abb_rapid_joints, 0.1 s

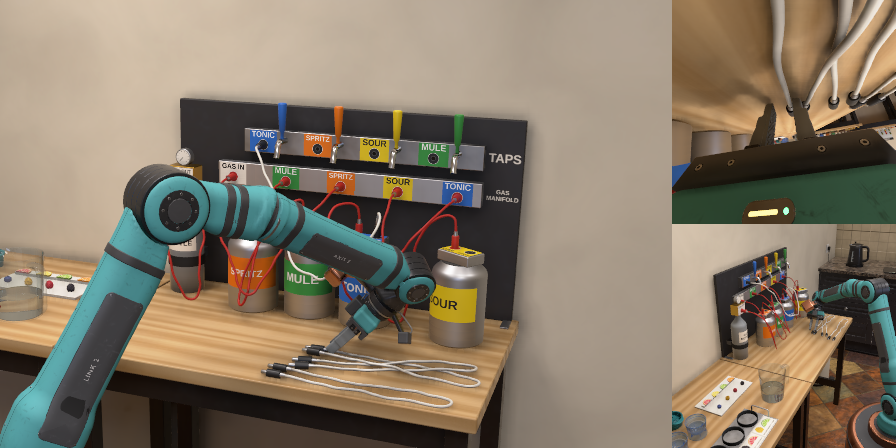R joints 58 24 92 29 97 -140, 522 -525 798, 15 67 -73, -97 23 1, 24. Camera -1216 -551 1493, 97 2 -24, 2 -100 3
MoveAbsJ [57.6,24.0,92.0,29.4,96.6,-139.6], vmax, fine, tool0;
g_MoveTo 24.4;

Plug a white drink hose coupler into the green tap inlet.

MoveAbsJ [57.0,24.6,91.2,29.7,96.5,-138.9], vmax, fine, tool0;
